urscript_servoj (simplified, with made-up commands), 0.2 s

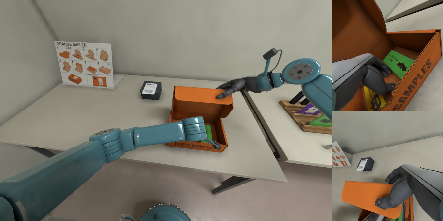R joints 71 53 -46 99 94 -68 71, 551 -169 216, -23 84 -49, 88 -4 -48, 56, tips 17 8 125, 21 80 125, 4 80 125. L joints 63 -1 -75 93 17 -87 64, 477 -110 17, 1 -1 -100, -96 29 -1, 29, tips 14 -25 124, 21 -68 125, 4 -69 125. Torso joints 227. Base. Head 5 47. Camera 180 7 501, 68 6 -73, 9 -100 0
right: servoj([1.2319, 0.9302, -0.8041, 1.7339, 1.6474, -1.1784, 1.2392])
right: rq_move(105)
right: set_thumb([0.017, 0.008, 0.125])
right: set_index([0.021, 0.080, 0.125])
right: set_middle([0.004, 0.080, 0.125])
left: servoj([1.0928, -0.0155, -1.3169, 1.6245, 0.2950, -1.5213, 1.1090])
left: rq_move(178)
left: set_thumb([0.014, -0.025, 0.124])
left: set_index([0.021, -0.068, 0.125])
left: set_middle([0.004, -0.069, 0.125])
set_torso([0.227])
set_base([0.000, 0.000, 0.0000])
set_head([0.0856, 0.8193])

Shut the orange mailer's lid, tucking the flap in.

right: servoj([1.2395, 0.9296, -0.8180, 1.7615, 1.5783, -1.1665, 1.1923])
right: rq_move(116)
right: set_thumb([0.015, 0.011, 0.125])
right: set_index([0.021, 0.077, 0.125])
right: set_middle([0.004, 0.076, 0.125])
left: servoj([1.0823, -0.0134, -1.3288, 1.6084, 0.2882, -1.5088, 1.1116])
left: rq_move(176)
left: set_thumb([0.015, -0.025, 0.125])
left: set_index([0.021, -0.069, 0.125])
